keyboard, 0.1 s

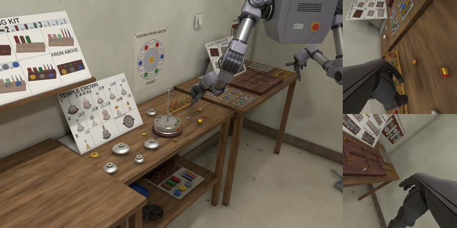R 867 700 2039, 35 92 19, 13 -25 96, 96, tips 15 -12 123, 26 105 124, 5 106 125, -16 106 122, -40 102 103. L 161 815 1763, -56 82 -9, -9 -18 -98, 17, tips 15 -24 124, 22 -69 125, 5 -44 74, -11 -40 66, -27 -37 59. Base. Camera 888, 2 45 89, 100 -5 0

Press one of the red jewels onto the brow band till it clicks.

L> d9 f3 w6 i3 q2 j3
